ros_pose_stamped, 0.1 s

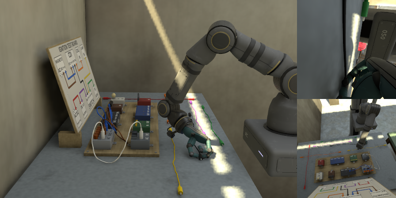R 337 22 3, 2 77 -64, -100 3 0, 3, tips 15 27 90, 15 49 91, 6 37 61. Base. Camera 500 1036 470, 1 -97 -26, -100 -1 1
pose: {position: {x: 0.3374, y: 0.0222, z: 0.0033}, orientation: {x: -0.632, y: 0.649, z: 0.296, w: 0.303}}
gripper: {position: 0.0030}
thumb: {thumb_x: 0.0147, thumb_y: 0.0269, thumb_z: 0.0895}
index: {index_x: 0.0155, index_y: 0.0485, index_z: 0.0910}
middle: {middle_x: 0.0057, middle_y: 0.0366, middle_z: 0.0612}
base: {forward: 0.0000, left: 0.0000, turn_left: 0.000}

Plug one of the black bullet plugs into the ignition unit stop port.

pose: {position: {x: 0.3376, y: 0.0218, z: 0.0032}, orientation: {x: -0.632, y: 0.649, z: 0.296, w: 0.303}}
gripper: {position: 0.0000}
thumb: {thumb_x: 0.0166, thumb_y: 0.0405, thumb_z: 0.0831}
index: {index_x: 0.0184, index_y: 0.0355, index_z: 0.0830}
middle: {middle_x: 0.0057, middle_y: 0.0366, middle_z: 0.0588}
base: {forward: 0.0000, left: 0.0001, turn_left: 0.000}
